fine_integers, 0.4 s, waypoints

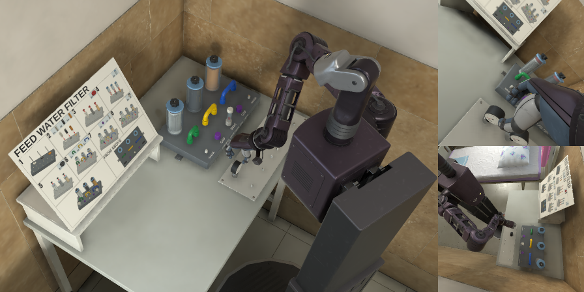R 366 -11 104, 0 -1 -100, 91 41 0, 35, tips 12 16 104, 20 63 105, 5 63 105, -8 33 55, -18 33 50. Base. Camera -347 673 1475, 46 -39 -80, -57 -82 7
36628,-1108,10353,17111,26315,-106,3459,1245,1550,10449,1974,6261,10530,497,6278,10493,-844,3331,5549,-1772,3284,5015,0,0,0

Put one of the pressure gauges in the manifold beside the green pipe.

36713,-986,6620,17121,26329,93,3459,1253,1559,10451,1976,6299,10574,495,6284,10490,-849,3340,5562,-1778,3305,4935,3,-5,0
